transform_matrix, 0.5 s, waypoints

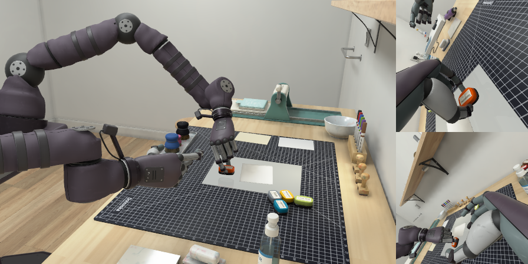R 659 -4 190, -1 99 -13, 100 1 1, 52, tips 15 -5 140, 15 89 140, 7 35 80, -9 32 70, -22 32 63. L 723 256 36, 32 -3 -95, 0 100 -3, 15, tips 15 -20 140, 15 -63 141, 6 -38 65, -9 -37 57, -23 -35 52. Camera 930 -747 527, -27 90 -35, 96 29 1
right matrix: -0.010 1.000 -0.013 0.659 0.127 0.014 0.992 -0.004 0.992 0.008 -0.128 0.190; gripper: 0.052; thumb: 0.015 -0.005 0.140; index: 0.015 0.089 0.140; middle: 0.007 0.035 0.080; ring: -0.009 0.032 0.070; little: -0.022 0.032 0.063
left matrix: -0.946 0.002 0.323 0.723 -0.009 0.999 -0.031 0.256 -0.323 -0.033 -0.946 0.036; gripper: 0.015; thumb: 0.015 -0.020 0.140; index: 0.015 -0.063 0.141; middle: 0.006 -0.038 0.065; ring: -0.009 -0.037 0.057; little: -0.023 -0.035 0.052

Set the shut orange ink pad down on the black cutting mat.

right matrix: -0.007 1.000 -0.013 0.660 0.122 0.014 0.992 -0.005 0.993 0.006 -0.122 0.190; ring: -0.009 0.032 0.069
left matrix: -0.944 0.004 0.329 0.723 -0.005 1.000 -0.029 0.256 -0.329 -0.029 -0.944 0.018; gripper: 0.019; thumb: 0.014 -0.017 0.140; index: 0.015 -0.066 0.141; middle: 0.007 -0.038 0.065
